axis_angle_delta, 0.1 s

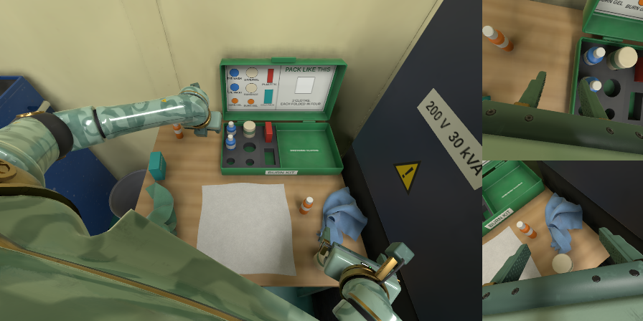R 336 -121 158, 74 -1 -67, -1 -100 0, 110. L 503 377 126, 44 19 -88, 39 -92 0, 52. Base. Head 29 54. Camera 105 35 662, 51 28 -81, 48 -88 0

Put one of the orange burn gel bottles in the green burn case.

right position: 0.0 0.0 0.0
left position: -1.1 4.6 0.4; rotation: -0.16 0.29 0.95 1.6
base: 0.0 0.0 0.0
head: -0.2 0.0
